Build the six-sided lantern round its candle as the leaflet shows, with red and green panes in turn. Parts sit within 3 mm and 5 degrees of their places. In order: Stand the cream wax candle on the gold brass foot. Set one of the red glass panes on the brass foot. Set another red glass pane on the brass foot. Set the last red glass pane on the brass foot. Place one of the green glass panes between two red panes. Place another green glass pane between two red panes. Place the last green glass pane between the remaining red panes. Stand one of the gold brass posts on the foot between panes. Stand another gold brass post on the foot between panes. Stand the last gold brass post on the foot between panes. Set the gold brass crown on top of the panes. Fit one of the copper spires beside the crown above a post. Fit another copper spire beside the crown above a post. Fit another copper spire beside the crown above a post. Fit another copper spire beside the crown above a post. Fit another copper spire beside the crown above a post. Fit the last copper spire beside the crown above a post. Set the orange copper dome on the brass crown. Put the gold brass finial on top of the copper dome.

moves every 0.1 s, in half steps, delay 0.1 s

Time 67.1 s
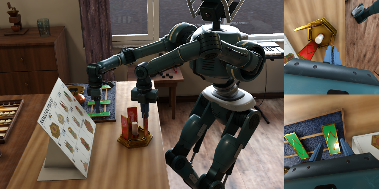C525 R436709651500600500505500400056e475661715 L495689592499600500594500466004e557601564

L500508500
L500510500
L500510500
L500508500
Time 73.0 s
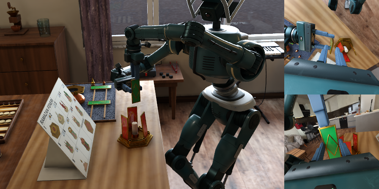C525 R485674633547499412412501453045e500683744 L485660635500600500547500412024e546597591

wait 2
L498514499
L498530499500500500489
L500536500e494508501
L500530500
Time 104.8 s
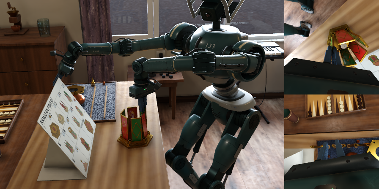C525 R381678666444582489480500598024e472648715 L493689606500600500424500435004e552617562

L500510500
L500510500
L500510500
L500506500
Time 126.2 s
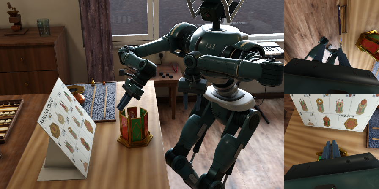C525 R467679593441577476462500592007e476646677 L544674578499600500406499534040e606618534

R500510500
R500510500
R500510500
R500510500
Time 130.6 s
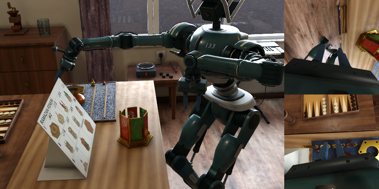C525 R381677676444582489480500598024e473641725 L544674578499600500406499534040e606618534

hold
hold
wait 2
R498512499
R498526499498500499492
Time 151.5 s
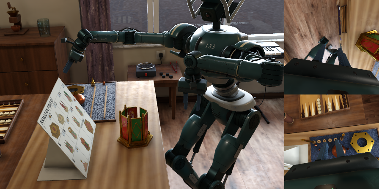C525 R389668688444582493488500599024e477640738 L544674578499600500406499534040e606618534

R456538540500510503500
R478536518502506501500
R493530502
R498516499
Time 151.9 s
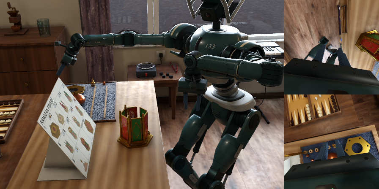C525 R379676698443582499498500600024e476642734 L544674578499600500406499534040e606618534

hold
hold
hold
hold
R502514501
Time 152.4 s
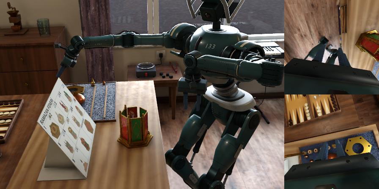C525 R379678697443582499498499600024e476642734 L544674578499600500406499534040e606618534

R502526501500500500492
R500530500
R498526499
R501518498
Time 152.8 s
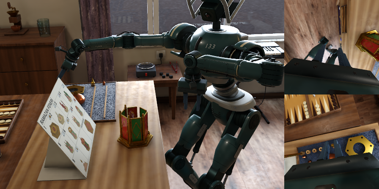C525 R379683698443582499498499600016e476644735 L544674578499600500406499534040e606618534

hold
hold
R500498500498500499484
hold
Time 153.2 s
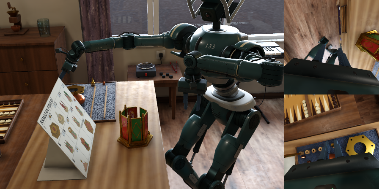C525 R380685697443582499498499600016e476645735 L544674578499600500406499534040e606618534

hold
R500500500
hold
hold
R500480500
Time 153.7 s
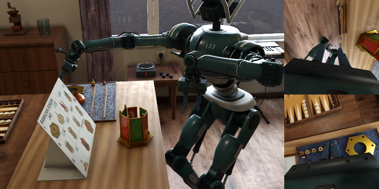C525 R380685697443582499498500600007e476644735 L544674578499600500406499534040e606618534

R502460501
R510446503500498500500
R528444507502496501500
R559442513500494500500
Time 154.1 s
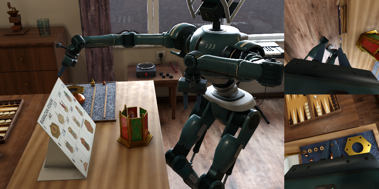C525 R381676698443582498497500600007e476642736 L544674578499600500406499534040e606618534

R589444519500490500500
R613458512498486499500
R623480495498484499500
R625500473500482497500
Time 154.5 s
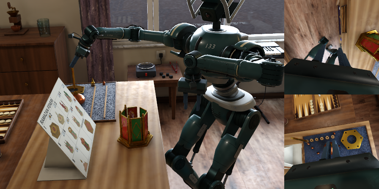C525 R401666700442582493489500599007e485639751 L544674578499600500406499534040e606618534

R623512456500478497500
R618516443501476498500
R616514436500474497500
R614508432500472497500
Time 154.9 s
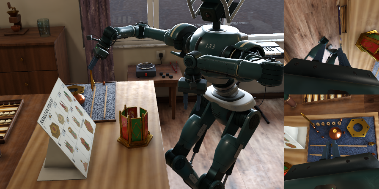C525 R427668690444582485473499596007e494637761 L544674578499600500406499534040e606618534

R614504429500470497500
R613502423500468497500
R610500421500466497500e478500480
R607498418500464500500e467500467
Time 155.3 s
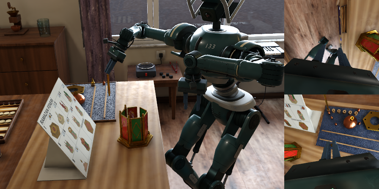C525 R450668674450582473452500588007e494637762 L544674578499600500406499534040e606618534

R605496414500466500500e454502452
R603498410500466497500
R598500407500466497500
R592502404500468500500
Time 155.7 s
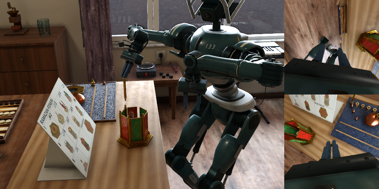C525 R472667655459583462432500573007e485638751 L544674578499600500406499534040e606619534

R586504400500472500500
R580504395500474500500
R573504390500476500500
R564506388498478499500
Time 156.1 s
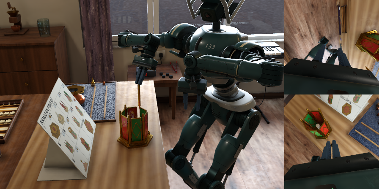C525 R490668633467583454418499557007e473640725 L544674578499600500406499534040e606618534

R558508386498480499500
R547512387500482500500
R538516393500486500500
R521520418498490499500
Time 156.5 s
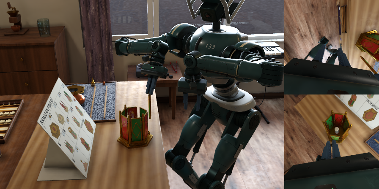C525 R503671606475583450411499545007e471641691 L544674578499600500406499534040e606618534

R505522448497492500500
R490524474
R482526491
R484516498
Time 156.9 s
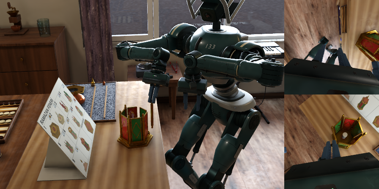C525 R502676598476583449409500541007e473643686 L544674578499600500406499534040e606618534

hold
R500500500
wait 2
R497502500
R494502498
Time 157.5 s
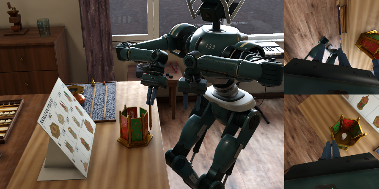C525 R501677598476582449409500542007e472645687 L544674578499600500406499534040e606618534

R491502498
R491504498
R490504500
R490504500
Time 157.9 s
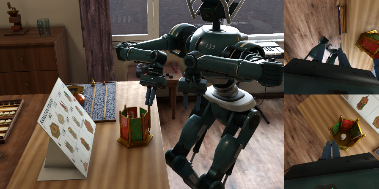C525 R499678598476582449409500542007e472645688 L544674578499600500406499534040e606618534

R493504499
R496506499
R498508499
R500510500
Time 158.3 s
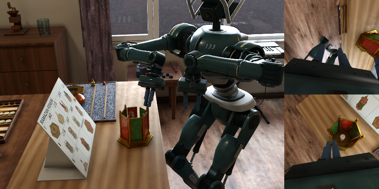C525 R498679598476582449409500542007e472645689 L544674578499600500406499534040e606618534

R500510500
R500510500
R500510500
R500510500
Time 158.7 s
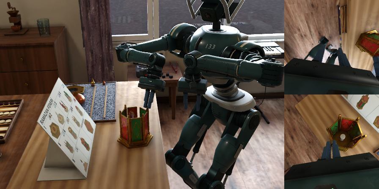C525 R498681597476582449409500542007e472647689 L544674578499600500406499534040e606618534

R500508500
R500508500
R500508500
hold
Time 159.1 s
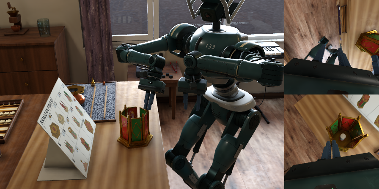C525 R498683597476582448409500542007e472647689 L544674578499600500406499534040e606618534

R500500500
hold
hold
hold
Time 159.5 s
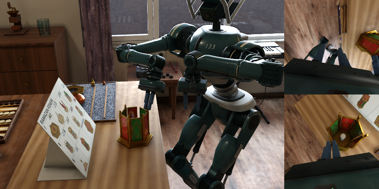C525 R498683597476582449409500542007e472647689 L544674578499600500406499534040e606619534

hold
hold
R500500500500500500513
hold
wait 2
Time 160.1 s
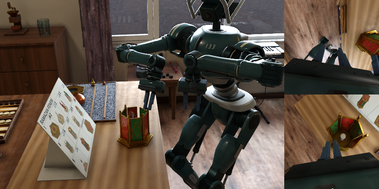C525 R498683597476582449409500542015e472647689 L544674578499600500406499534040e606618534

R500494500
R500478500
R498464503
R493460509501502498500
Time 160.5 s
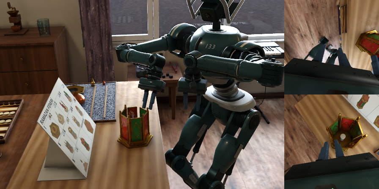C525 R498681597476582449409500542020e472646689 L544674578499600500406499534040e606618534

R480462522500504500504
R456470550500508500500
R432476571497512500500
R418482583497516500500
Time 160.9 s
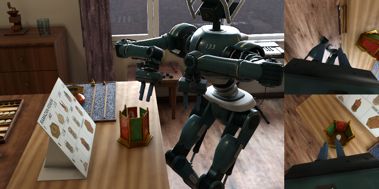C525 R493673603475582449410500545024e471642695 L544674578499600500406499534040e606618534

R409488584499518502500
R403494579499520502500
R398496573499522502500
R392496568499524502500
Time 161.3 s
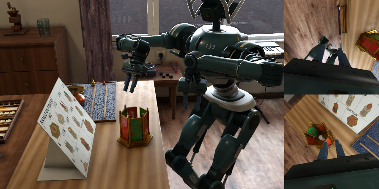C525 R474670621468581451417500556024e471641718 L544674578499600500406499534040e606619534

R386496561499526502500
R384498554498528503500
R382500547498528503500
R380500543498528503500
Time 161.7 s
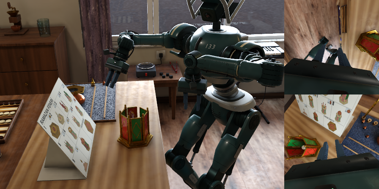C525 R447669636457580458431500572024e475641733 L544674578499600500406499534040e606618534

R376500538498526503500
R377502531499526504500
R378502524499524504500
R375504517499522504500
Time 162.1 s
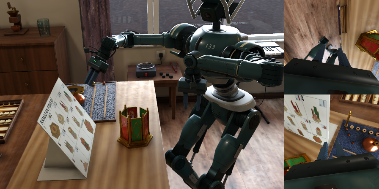C525 R424669644449579465444500583024e475641732 L544674578499600500406499534040e606618534

R375506511498520503500
R376510503498518503500
R385512494499516504500
R410518486500512503500
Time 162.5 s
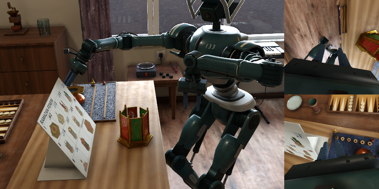C525 R397671647443578473457501591024e472642722 L544674578499600500406499534040e606618534

R438524482500508503500
R467528487
R489528491
R499518494
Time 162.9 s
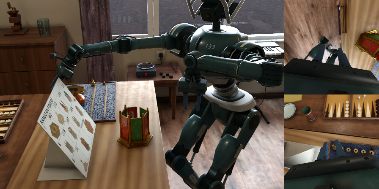C525 R382676645441577477463500593024e470642708 L544674578499600500406499534040e606618534

hold
hold
hold
hold
R501512498
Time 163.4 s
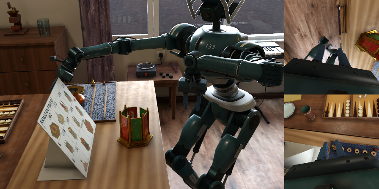C525 R382678645440577477463500593024e470643708 L544674578499600500406499534040e606618534

R501524498500500500492
R501530498
R501526498
R500516500
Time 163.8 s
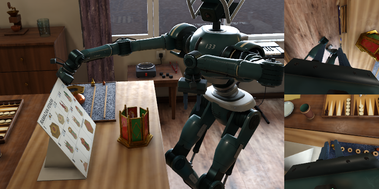C525 R382682644440577477463500593016e470645708 L544674578499600500406499534040e606618534

hold
hold
R500500500500500500484
hold
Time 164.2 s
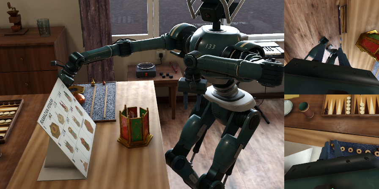C525 R382684644440577477463500593016e471646708 L544674578499600500406499534040e606618534

hold
hold
hold
hold
R500482500
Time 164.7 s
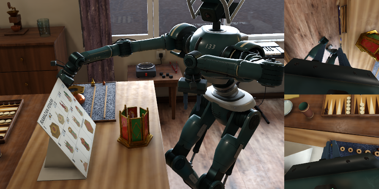C525 R382684644440577477463500593007e471646708 L544674578499600500406499534040e606618534

R502462501
R509448505
R523448510500498500500
R553452523500494500500
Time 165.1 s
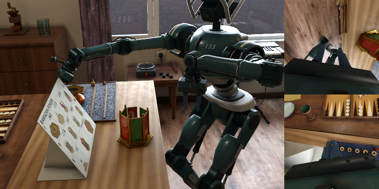C525 R383678645440577477463500593007e470643709 L544674578499600500406499534040e606618534

R585460538500490500500
R605474544498488499500
R615488541500486497500
R618498534501482498500
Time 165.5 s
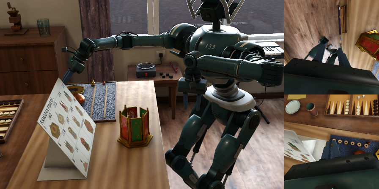C525 R399669651441576473458500591007e473641727 L544674578499600500406499534040e606618534

R623500525501480498500
R625500511500480497500
R627498500500478497500
R625498486501474498500
